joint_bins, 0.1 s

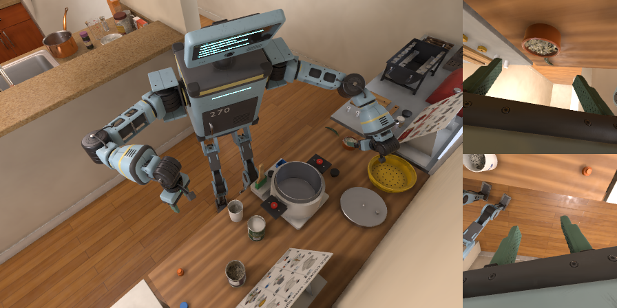R joints 111 62 -86 111 94 -96 4, 441 -323 310, 0 0 -100, 71 -70 0, 62. L joints 95 57 -122 53 100 -100 -14, 326 607 104, -73 10 -67, -13 -99 0, 110. Torso joints 474. Base. Camera 982 -256 1209, -60 16 -79, 34 94 -7

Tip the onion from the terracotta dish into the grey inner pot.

128 128 128 128 128 128 128 143 127 128 128 128 128 129 128 255 128 128 128 128
